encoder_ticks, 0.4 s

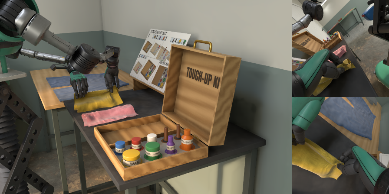R joints 45 28 -52 75 60 -72 -33, 509 -135 69, -12 -27 -96, 42 86 -29, 0, tips 14 43 123, 21 56 126, 3 54 126, -13 48 122, -28 50 109. L joints 47 26 -75 83 -74 58 101, 345 -65 68, -11 -27 -96, 37 88 -29, 0, tips 16 -41 123, 22 -54 126, 5 -54 125, -13 -48 122, -28 -49 109. Torso joints 385. Base. Camera -451 -1261 509, 70 64 -31, 66 -75 -3
2561,2371,1455,2899,2727,1231,1671,0,14,43,123,21,56,126,3,54,126,-13,48,122,-28,50,109,2582,2341,1194,2988,1203,2703,3193,0,16,-41,123,22,-54,126,5,-54,125,-13,-48,122,-28,-49,109,385,0,0,2048

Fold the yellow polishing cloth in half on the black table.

2601,2285,1414,2786,2684,1221,1677,0,20,76,104,20,34,115,5,42,120,-13,49,122,-27,50,109,2538,2342,1236,2904,1279,2745,3060,0,20,-75,104,19,-30,115,5,-45,121,-13,-47,121,-27,-49,109,385,0,0,2048
